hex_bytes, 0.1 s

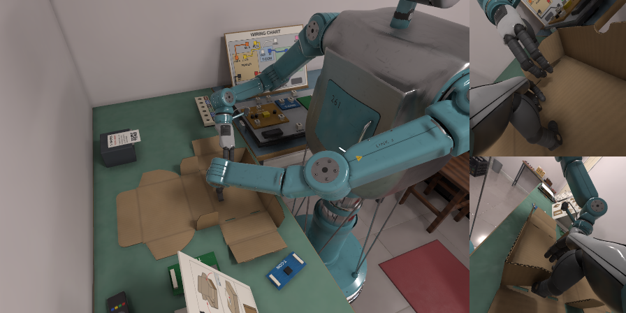R -13 679 718, 1 99 -15, 4 -15 -99, 57, tips 14 10 124, 21 82 126, 4 82 125. L -49 728 625, -1 100 0, 30 0 -95, 31, tips 15 -15 107, 16 -79 108, 6 -44 74. Base. Camera 728, 1 67 74, 100 -1 0

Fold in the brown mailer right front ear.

87986D81885280D7636F2800800800800800800800800800800800800800800800AA6800800800800800800800800800800800800
